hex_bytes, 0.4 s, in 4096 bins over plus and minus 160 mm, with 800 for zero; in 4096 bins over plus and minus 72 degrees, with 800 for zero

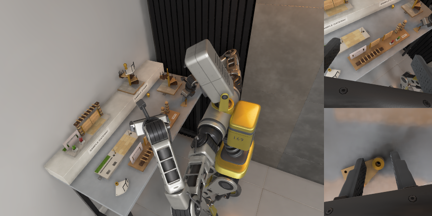R 33 1129 1235, -25 94 24, 69 0 72, 39. L -138 644 599, -27 58 77, 96 6 29, 110. Base. Camera 1153, -9 70 71, 99 12 0

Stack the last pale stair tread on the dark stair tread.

7F87FC81A800800800A5D800800800800800800000800800800
